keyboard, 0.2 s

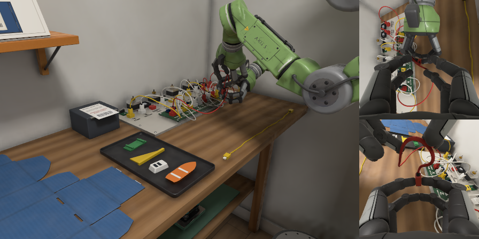R 161 331 948, -76 48 -44, -60 -26 76, 6, tips 18 -12 130, 18 10 130, -18 6 129, -18 -6 130. L 171 249 916, 9 81 58, 63 41 -66, 37, tips 18 30 146, 18 -23 146, -18 -21 147, -18 18 146. Base. Camera 416, 1 41 91, 100 -1 0

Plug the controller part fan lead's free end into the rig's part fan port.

R> x6 L> d1 f5 w5
